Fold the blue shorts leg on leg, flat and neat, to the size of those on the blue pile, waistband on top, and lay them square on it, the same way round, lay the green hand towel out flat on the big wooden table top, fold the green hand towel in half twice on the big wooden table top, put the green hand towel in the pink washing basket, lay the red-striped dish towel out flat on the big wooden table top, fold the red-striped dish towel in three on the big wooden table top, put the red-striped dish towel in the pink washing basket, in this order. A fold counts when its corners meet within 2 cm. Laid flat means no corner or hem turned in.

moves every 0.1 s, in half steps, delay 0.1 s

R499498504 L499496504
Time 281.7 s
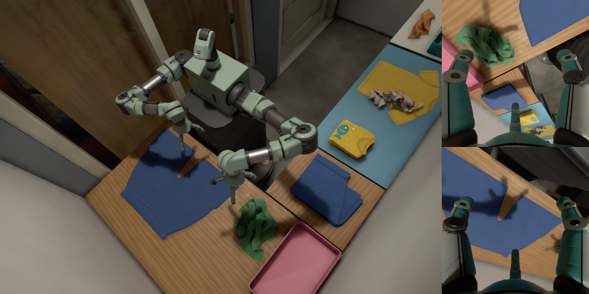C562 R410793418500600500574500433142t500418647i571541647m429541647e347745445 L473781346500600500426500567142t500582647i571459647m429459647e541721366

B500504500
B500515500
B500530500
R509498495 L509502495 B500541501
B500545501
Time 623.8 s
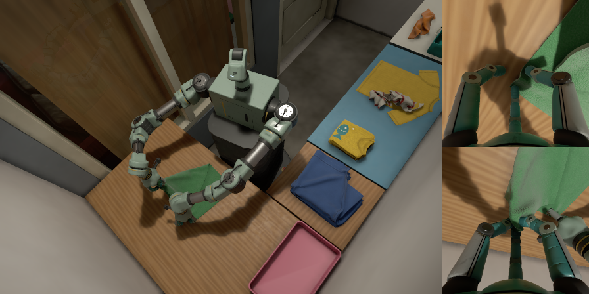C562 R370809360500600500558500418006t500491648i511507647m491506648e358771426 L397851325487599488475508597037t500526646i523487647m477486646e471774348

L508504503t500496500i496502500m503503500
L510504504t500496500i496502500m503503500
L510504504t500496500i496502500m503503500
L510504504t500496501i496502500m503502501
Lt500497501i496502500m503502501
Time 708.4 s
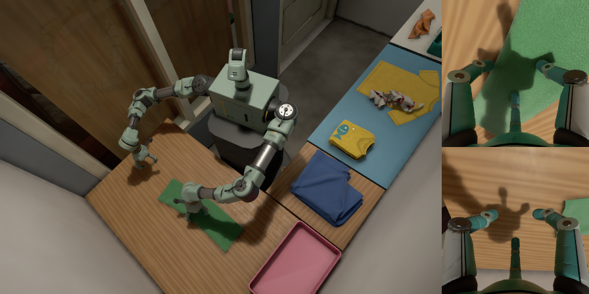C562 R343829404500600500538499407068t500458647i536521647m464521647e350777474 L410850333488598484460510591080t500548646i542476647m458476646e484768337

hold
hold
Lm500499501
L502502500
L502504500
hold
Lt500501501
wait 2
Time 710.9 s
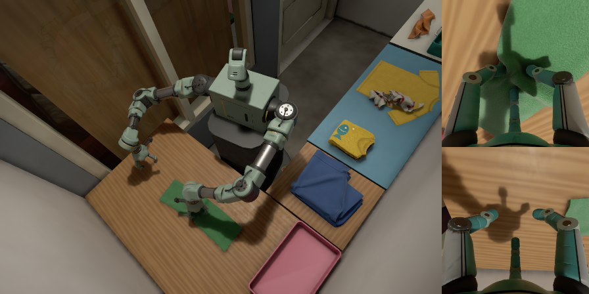C562 R343829404500600500538499407068t500458647i536521647m464521647e350777474 L411850335488598484460510591045t500529647i523487647m470480646e484768336

L506506503t500495500i495503500m503504500
L508506503t500495500i495503500m503504500
Lt500495500i495503500
L508506503t500495500i495503500m502504501
L506506503t500495500i495503500m502504501
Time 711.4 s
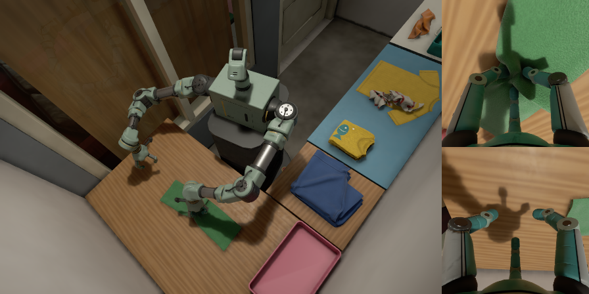C562 R343829404500600500538499407068t500458647i536521647m464521647e350777474 L412851335488598483460510591032t500522647i516490647m474482646e485768336

L506506503t500495500i495503499m502504500
L505508505t500495500i494503499m503505500
L505506505t500495500i495503499m503505500
L507506505t500495500i495503500
Lt500495500i496503500m502504501
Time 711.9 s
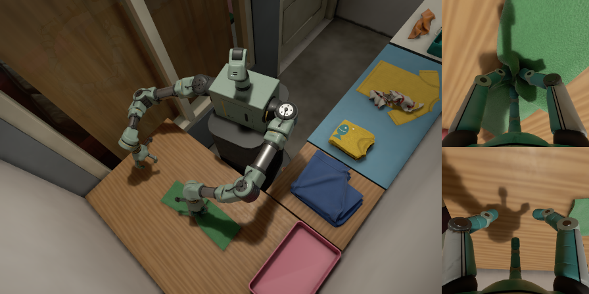C562 R343829404500600500538499407068t500458647i536521647m464521647e350777474 L412851336488598483460510591022t500516647i511493647m478484646e485768336

L508508503t500494499i495504499m503504500
Lt500499499i494505499m503505500
L506508503i498502499m504505500
L506506503
Lt500494497i492506495m505505497
R502498500 Lt500483492i479513486m517513490
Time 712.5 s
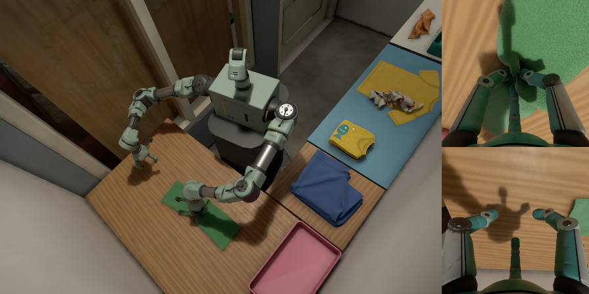C562 R343829404500600500538499408068t500458647i536521647m464521647e350777474 L412851336487598483460511591018t500516647i509494648m481486647e485768336

Lt500475485i469519474m528519481
Lt500472483i467521470m529519479
Lm525517481
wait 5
L506494501
L506484501
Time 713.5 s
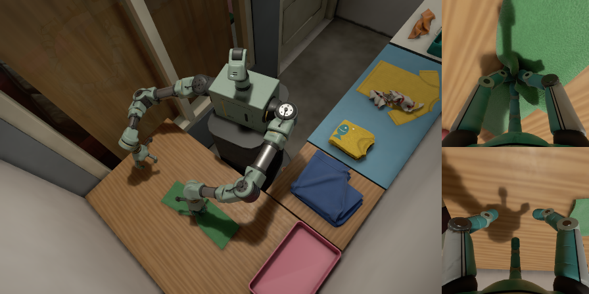C562 R343829404500600500538499408068t500458647i536521647m464521647e350777474 L412851336487598483460510591009t500513646i507494646m487491644e485768336

L504466501
L502450500
L502434500
L504428503
L507424505502500498500
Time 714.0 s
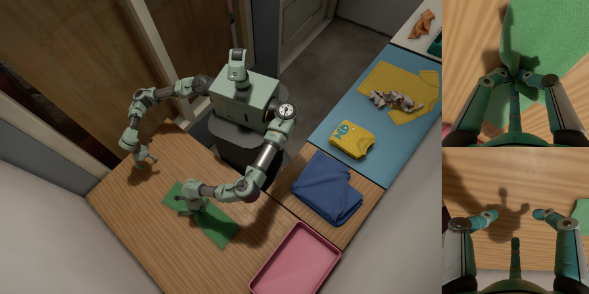C562 R343829404500600500538499408068t500458647i536521647m464521647e350777474 L412844336487598483460510591009t500513646i507495646m487491644e486763335

L509422508505500497500
L512422512505500495500
L514422514505500497500
L515424517505500497500
L517424517505498497500
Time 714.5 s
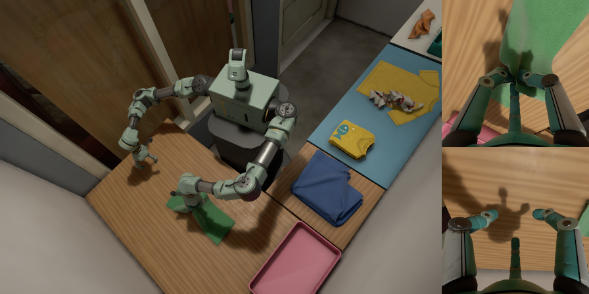C562 R343829404501600500538499407068t500458647i536521647m464521647e350777474 L414826338489598486460509591009t500513646i507495646m487491644e488750333

L515424519505498495500
L515424517
L513424516505500497500
L515424517505500497500
L514424514505500497500
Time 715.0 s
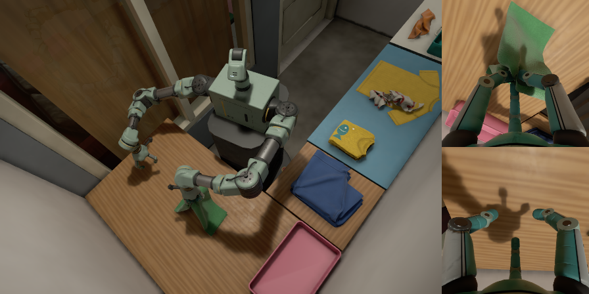C562 R343829404501600500538499408068t500458647i536521647m464521647e350777474 L417810342492599489460507591009t500513646i507495646m487491644e490738334

L516424515505500497500
L513424516505500497500
L513424516505500497500
L513430516505500497500
L512438514505500497500e503474509
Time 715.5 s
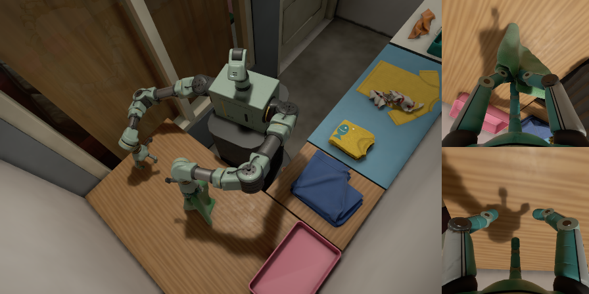C562 R343829404501600500538499408068t500458647i536521647m464521647e350777474 L419794345494600492460505592009t500513646i507495646m487491644e492728336

L511450510
L509464508
L507478505
hold
hold
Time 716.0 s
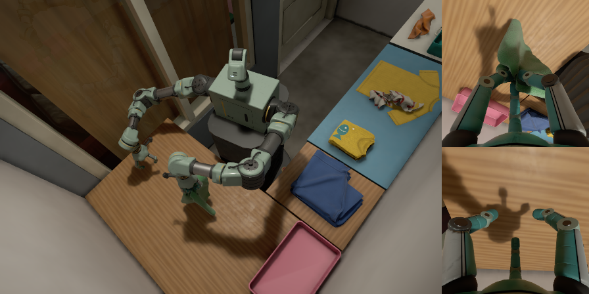C562 R343829404500600500538499407068t500458647i536521647m464521647e350777474 L421786347495600494461504592009t500513646i507495646m487491644e493724337

hold
hold
hold
hold
hold
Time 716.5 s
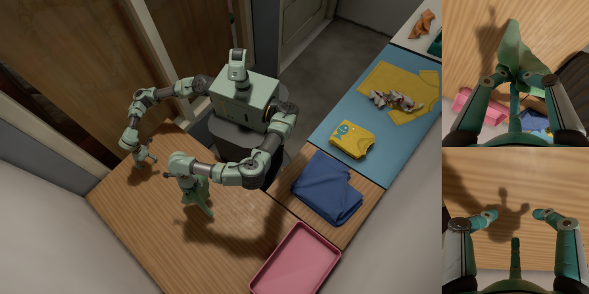C562 R343829404501600500538499408068t500458647i536521647m464521647e350777474 L421786347495600494460504592009t500513646i507495646m487491644e493724337

hold
hold
hold
hold
hold
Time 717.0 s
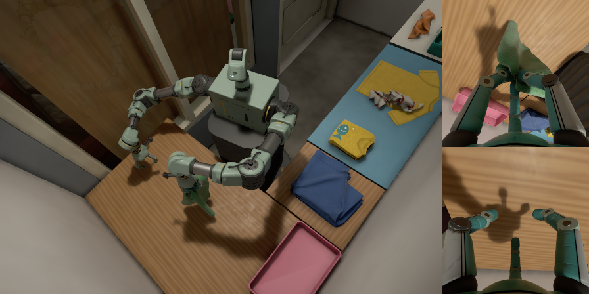C562 R343829404500600500538499408068t500458647i536521647m464521647e350777474 L421786347496600494461504592009t500513646i507495646m487491644e493724337

hold
hold
hold
hold
hold
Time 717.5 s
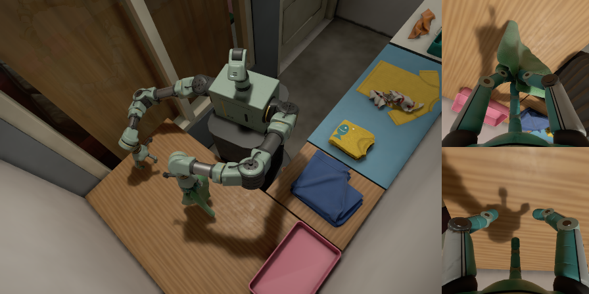C562 R343829404500600500538499407068t500458647i536521647m464521647e350777474 L421786347496600494461504592009t500513646i507495646m487491644e493724337

hold
hold
hold
hold
hold
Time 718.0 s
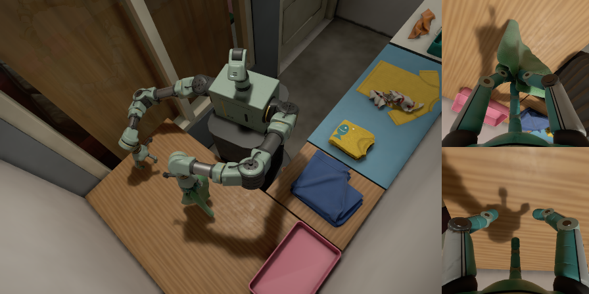C562 R343829404500600500538499407068t500458647i536521647m464521647e350777474 L421786347496600494461504592009t500513646i507495646m487491644e493724337

hold
hold
hold
hold
hold
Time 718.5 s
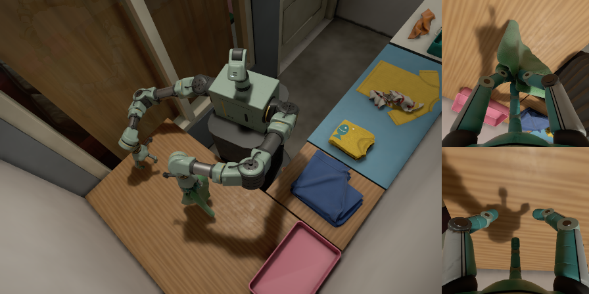C562 R343829404500600500538499407068t500458647i536521647m464521647e350777474 L421786347496600494461504592009t500513646i507495646m487491644e493724337

hold
hold
hold
hold
hold
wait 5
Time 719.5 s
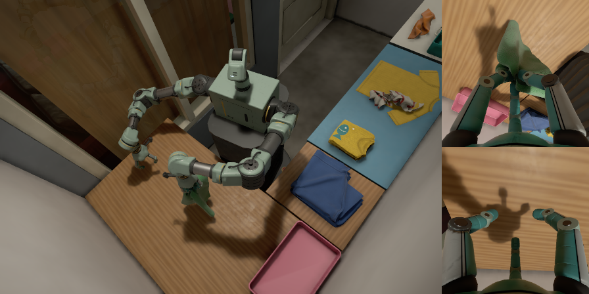C562 R343829404501600500538499408068t500458647i536521647m464521647e350777474 L421786347496600494461504592009t500513646i507495646m487491644e493724337

hold
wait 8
R506496501500498500500 L504502499500502500500
R510496500500496500500 L507508497500506498500
R514498498500494502500 L511516496500512498500
R521498495502492502500 L515522492502518500500
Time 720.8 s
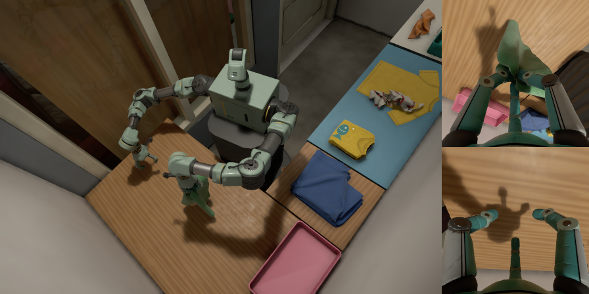C562 R343829404501600500539499408068t500458647i536521647m464521647e350777474 L421787347496600494463504593009t500513646i507495646m487491644e493725336

R527498494502490502500 L520528487502522500500
R532496493502486500500 L527534482500524500500
R536498492500484500500 L534536479500520500500
R540498491500482500500 L538538478500512500500
R544500491500480500500 L543536471
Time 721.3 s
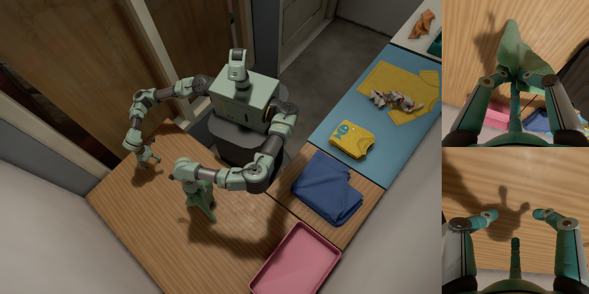C562 R349829402500600500548500412068t500458647i536521647m464521647e350778472 L426794343495600495477503597009t500513646i506494646m486492644e499730332

R548498490500478500500 L548534468
R548498490500478500500 L553534464
R551498488500478500500e504518476 L553536464
R548500490500480500500 L553536464
R546500492500480500500 L550538466
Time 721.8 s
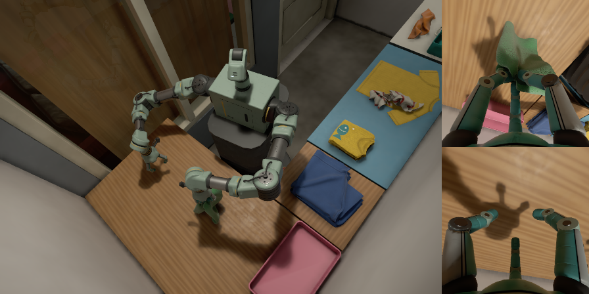C562 R359829400500600500561500421068t500458647i536521647m464521647e350780468 L436803336495600496478503598009t500513646i506494646m486492644e509735327

R542500491500482500500 L548538468
R542498491500480500500 L548538468
R542498491500482500500 L548538468
R542498491500480500500 L548538468
R542498491500482500500 L548540468
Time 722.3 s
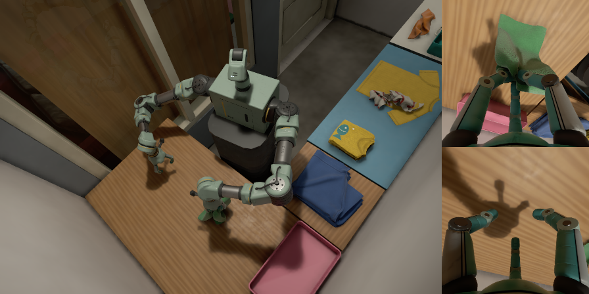C562 R368830398499600500572500431068t500458647i536521647m464521647e351782464 L446812328495600496478503598009t500513646i506494646m486492644e519740324

R542500491500480500500 L546540467
R544498491500480500500 L546540467
R542498491500480500500 L546540469
R542498491500482500500 L545542471
R542500491500482500500 L545542471
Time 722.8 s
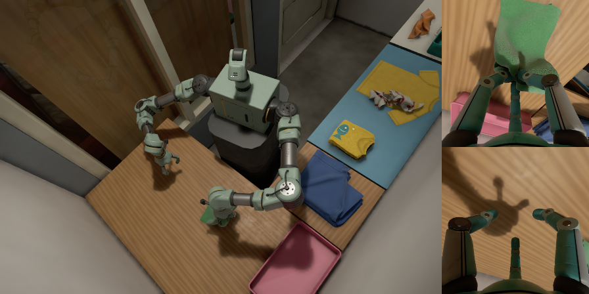C562 R377830395499600500582501442068t500458647i536521647m464521647e352783459 L456821321495600496478503598009t500513646i506494646m486492644e528746322

R542500491500482500500 L546542469
R542500491500480500500 L546542469
R542498491500480500500e512516467 L546544469
R544498491500480500500 L543542471
R544498491500480500500 L543544471
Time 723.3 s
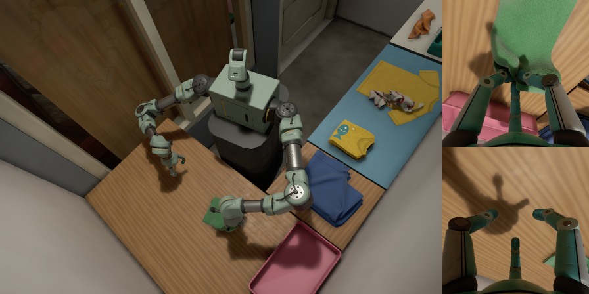C562 R385831393499600500589501455068t500458647i536521647m464521647e353785453 L465831314495600496478503598009t500513646i506494646m486492644e536751322

R546500492500480500500 L543544471
R546500490500478500500 L543546471
R546500490500478500500 L541542470
R544500489500480500500 L539540474
R540498493500482500500 L534534477
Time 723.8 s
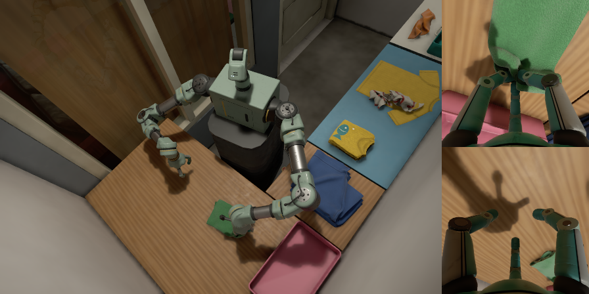C562 R394831391499600500595501468068t500458647i536521647m464521647e355787447 L473840308495600496478503598009t500513646i506494646m486492644e541756322

R533498495500486500500 L527528484
R525498496500490500500 L520520489
R514498498500494500500 L511510494
hold
hold
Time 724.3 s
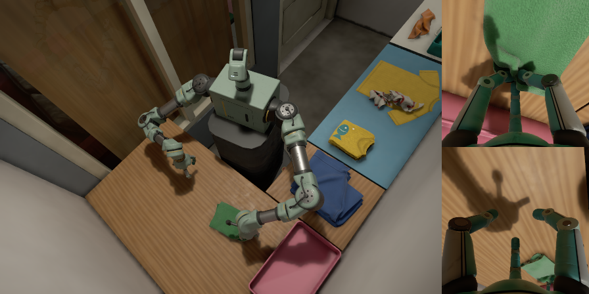C562 R401831389499600500598501478068t500458647i536521647m464521647e357787441 L479847304495600496478503598009t500513646i506494646m486492644e545760323

hold
L502498502
hold
R500498502
L499498504
R498498502
R500498502
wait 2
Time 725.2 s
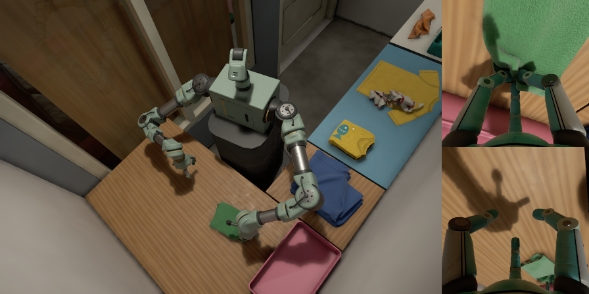C562 R401831389499600500598501478068t500458647i536521647m464521647e357787441 L479847304495600496478503598009t500513646i506494646m486492644e544760323

L497490504500502500500
L491480507
L484464513500504500500
L477452518500504500500
L470440521500506500500
L463434526500508500500
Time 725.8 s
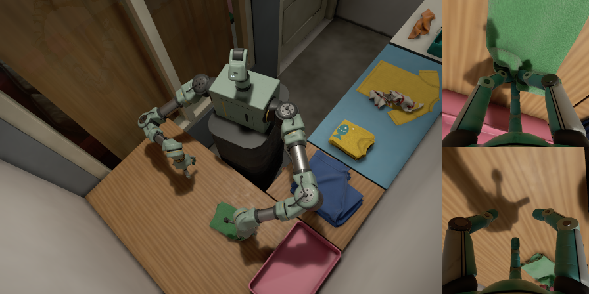C562 R401831389499600500598501478068t500458647i536521647m464521647e357787441 L475840307495600496481503598008t500513646i506494646m486492644e543756322

L461430528500510500500
L459430530500510500500
L458430531500512500500
L458430531500514500500
L458432533500516500500
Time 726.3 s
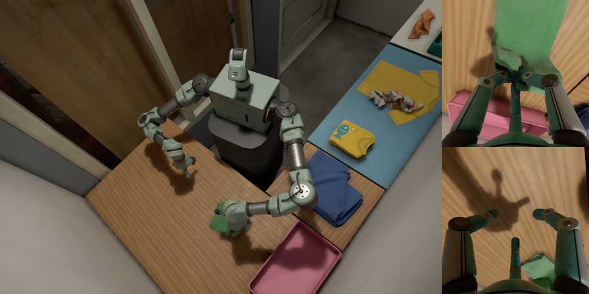C562 R401831389499600500598501478068t500458647i536521647m464521647e357787441 L466825312495600496489503599008t500513646i506494646m486493644e537747322

L458434535500516500500
L456434535500516500500
L455436537500516500500
L453436537500516500500
L453438537500516500500
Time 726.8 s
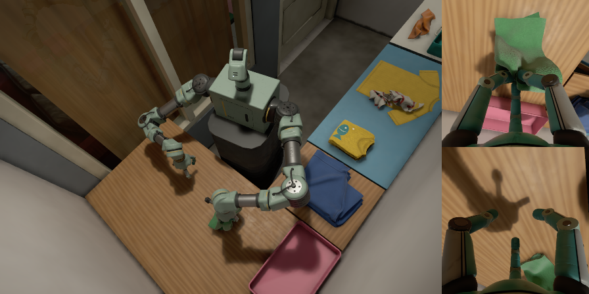C562 R401831389499600500598501478068t500458647i536521647m464521647e357787441 L456811320494600497502503600008t500513646i505494646m486493644e528738323

L453440537500516500500
L453442539500516500500
L451444538500516500500
L451444538500518500500
L449446540500518502500
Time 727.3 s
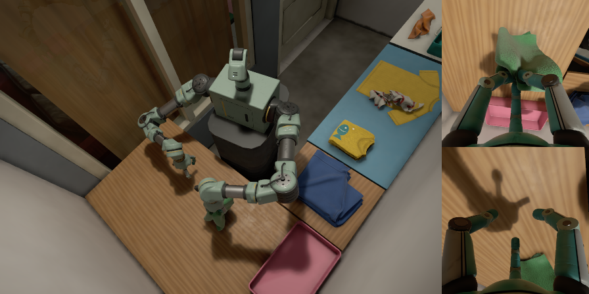C562 R401831389499600500598501478068t500458647i536521647m464521647e357787441 L445799328494600497514503599008t500513646i505494646m485494644e518730326

L448446542500518502500
L446450544500516500500
L446450542500516500500
L451456540500516500500
L458460535500514500500
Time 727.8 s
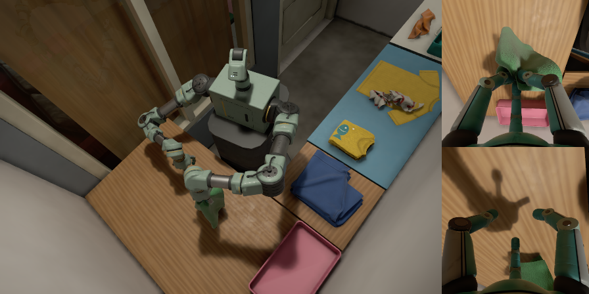C562 R400831389499600500598501478068t500458647i536521647m464521647e357787441 L433789337494600498526503596008t500513646i504494646m485494643e507724331

L467470529500512502500
L476476522500508502500
L487486514
hold
hold
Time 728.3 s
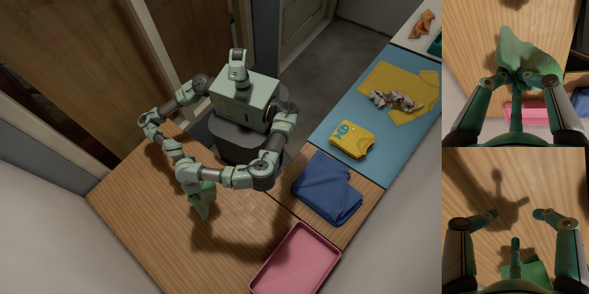C562 R400831389499600500598501478068t500458647i536521647m464521647e357787441 L427784341493600498532504595008t500513646i504494646m485494643e501721334

hold
hold
hold
L504498501
L504498499
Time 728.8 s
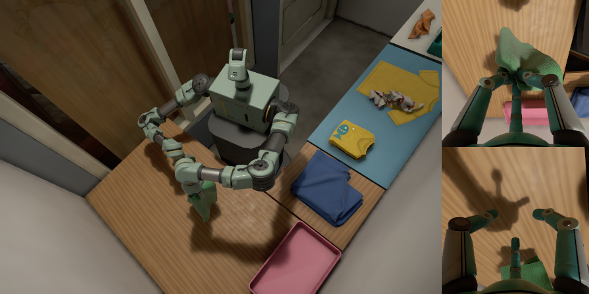C562 R400831389499600500598501478068t500458647i536521647m464521647e357787441 L427784341493600498532504595008t500513646i504494646m485494643e501721334

hold
hold
hold
hold
hold
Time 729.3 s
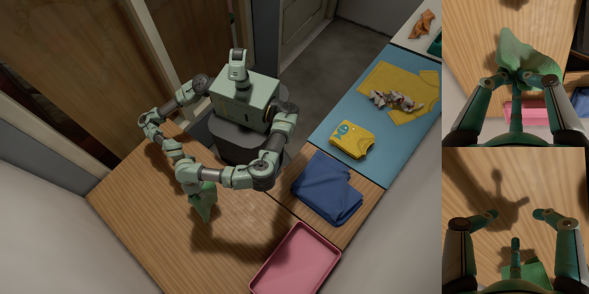C562 R400831389499600500598501478068t500458647i536521647m464521647e357787441 L427784341493600498532504595008t500513646i504494646m485494643e501721334

hold
hold
hold
hold
hold
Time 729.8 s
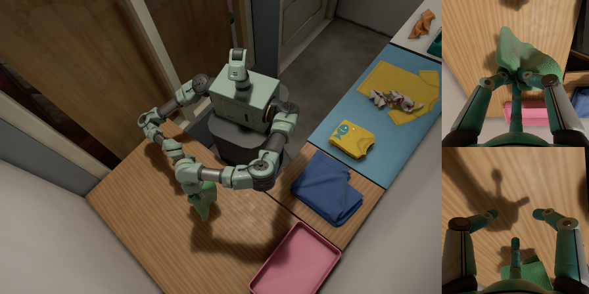C562 R400831389499600500598501478068t500458647i536521647m464521647e357787441 L427784341493600498532504595008t500513646i504494646m485494643e501721334

hold
hold
hold
hold
hold
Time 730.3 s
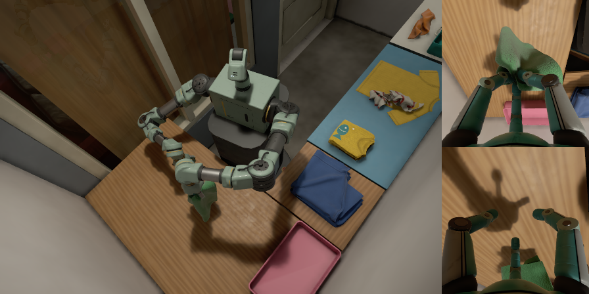C562 R400831389499600500598501478068t500458647i536521647m464521647e357787441 L427784341493600498532504595008t500513646i504494646m485494643e501721334

hold
hold
hold
hold
hold
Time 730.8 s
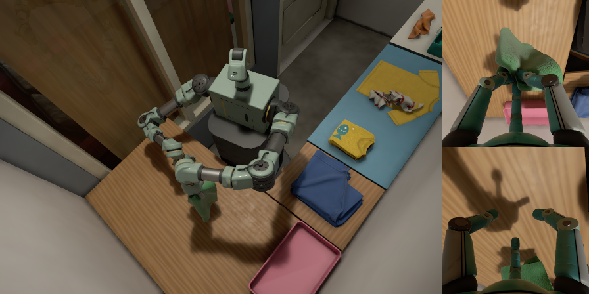C562 R400831389499600500598501478068t500458647i536521647m464521647e357787441 L427784341493600498532504595008t500513646i504494646m485494643e501721334

hold
hold
hold
hold
hold
hold
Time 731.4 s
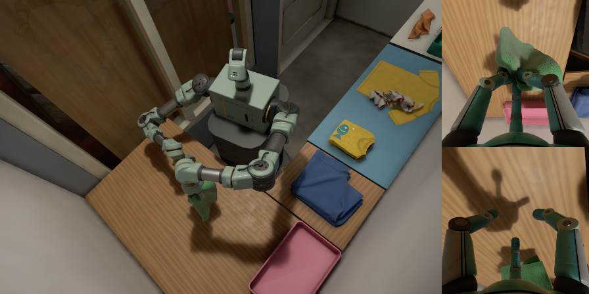C562 R400831389499600500598501478068t500458647i536521647m464521647e357787441 L427784341493600498532504595008t500513646i504494646m485494643e501721334

hold
hold
hold
hold
hold
hold
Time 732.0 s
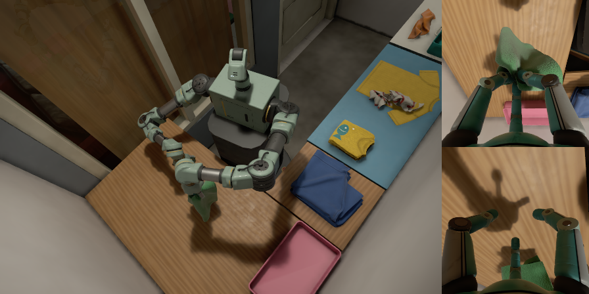C562 R400831389499600500598501478068t500458647i536521647m464521647e357787441 L427784341493600498532504595008t500513646i504494646m485494643e501721334

hold
hold
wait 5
L511502498
L517510493
L527520486
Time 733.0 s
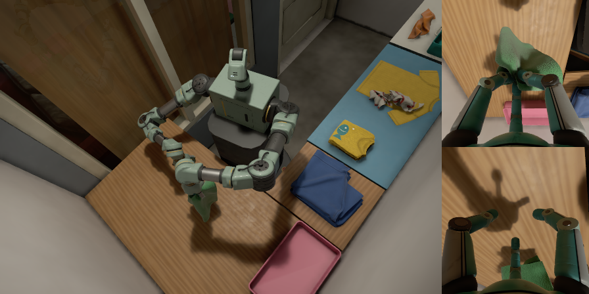C562 R400831389499600500598501478068t500458647i536521647m464521647e357787441 L428785340493600498532504595008t500513646i504494646m485494643e502722333

L534528479502500500500
L543534475
L551536472502498500500
L558538471500496500500i471521472
L560538470500492500500
